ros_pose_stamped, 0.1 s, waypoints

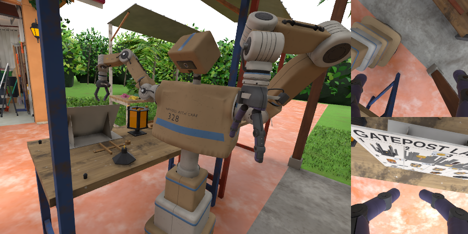R -25 -778 295, -3 -14 -99, 100 -9 -1, 28, tips 0 -23 146, 0 22 146. L 314 283 360, 0 0 -100, 82 57 0, 126, tips 0 75 146, 0 -74 147. Base. Camera 764 330 515, -84 -49 -24, -52 85 9
right_pose: {position: {x: -0.0247, y: -0.7784, z: 0.2946}, orientation: {x: 0.737, y: 0.672, z: -0.056, w: 0.043}}
right_gripper: {position: 0.0281}
right_thumb: {thumb_x: 0.0000, thumb_y: -0.0226, thumb_z: 0.1456}
right_index: {index_x: 0.0000, index_y: 0.0222, index_z: 0.1465}
left_pose: {position: {x: 0.3139, y: 0.2831, z: 0.3595}, orientation: {x: 0.462, y: 0.887, z: 0.001, w: 0.002}}
left_gripper: {position: 0.1261}
left_thumb: {thumb_x: 0.0000, thumb_y: 0.0750, thumb_z: 0.1462}
left_index: {index_x: 0.0000, index_y: -0.0740, index_z: 0.1466}
base: {forward: 0.0000, left: 0.0000, turn_left: 0.000}

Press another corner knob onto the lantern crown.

right_pose: {position: {x: -0.0248, y: -0.7785, z: 0.2948}, orientation: {x: 0.737, y: 0.672, z: -0.057, w: 0.044}}
right_gripper: {position: 0.0290}
right_thumb: {thumb_x: 0.0000, thumb_y: -0.0223, thumb_z: 0.1456}
right_index: {index_x: 0.0000, index_y: 0.0219, index_z: 0.1466}
left_pose: {position: {x: 0.3142, y: 0.2828, z: 0.3595}, orientation: {x: 0.464, y: 0.886, z: 0.001, w: -0.003}}
left_thumb: {thumb_x: 0.0000, thumb_y: 0.0760, thumb_z: 0.1457}
base: {forward: 0.0305, left: -0.0345, turn_left: 0.115}
